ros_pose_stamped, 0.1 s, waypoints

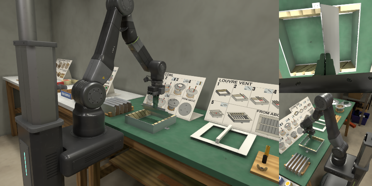R 438 -112 954, 0 0 -100, 100 -3 0, 1. Base. Camera -410 -669 1249, 76 61 -21, 63 -77 5
pose: {position: {x: 0.4383, y: -0.1118, z: 0.9544}, orientation: {x: 0.718, y: 0.696, z: 0.002, w: 0.001}}
gripper: {position: 0.0010}
base: {forward: 0.0000, left: 0.0000, turn_left: 0.000}

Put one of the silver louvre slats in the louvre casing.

pose: {position: {x: 0.4577, y: -0.1126, z: 0.9356}, orientation: {x: 0.715, y: 0.699, z: -0.001, w: 0.000}}
gripper: {position: 0.0000}
base: {forward: -0.0001, left: 0.0003, turn_left: 0.000}
